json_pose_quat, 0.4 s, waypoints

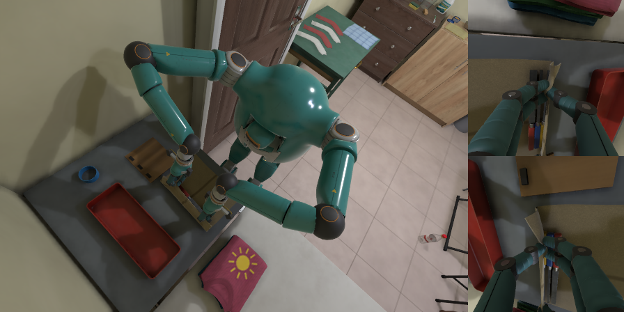R 455 -175 56, 29 -4 -96, -95 11 -29, 0, tips 0 -9 146, 12 3 146, -12 3 147. L 491 3 53, 30 -4 -95, 94 -15 30, 0, tips 0 9 146, 12 -3 148, -12 -3 148. Base. Camera 692 68 924, -49 -13 -86, -56 81 20
{"right": {"position": [0.455, -0.175, 0.056], "rotation": [0.094, -0.656, 0.741, -0.112], "gripper": 0.000, "thumb": [0.000, -0.009, 0.146], "index": [0.012, 0.003, 0.146], "middle": [-0.012, 0.003, 0.147]}, "left": {"position": [0.491, 0.003, 0.053], "rotation": [0.112, 0.750, 0.644, 0.102], "gripper": 0.000, "thumb": [0.000, 0.009, 0.146], "index": [0.012, -0.003, 0.148], "middle": [-0.012, -0.003, 0.148]}, "base": [0.000, 0.000, 0.000]}

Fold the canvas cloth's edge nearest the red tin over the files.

{"right": {"position": [0.443, -0.174, 0.037], "rotation": [0.126, -0.651, 0.735, -0.146], "thumb": [0.000, 0.005, 0.139], "index": [0.012, -0.005, 0.142], "middle": [-0.012, -0.008, 0.141]}, "left": {"position": [0.480, 0.005, 0.037], "rotation": [0.149, 0.743, 0.638, 0.134], "thumb": [0.000, -0.006, 0.138], "index": [0.012, 0.009, 0.141], "middle": [-0.012, 0.009, 0.141]}}
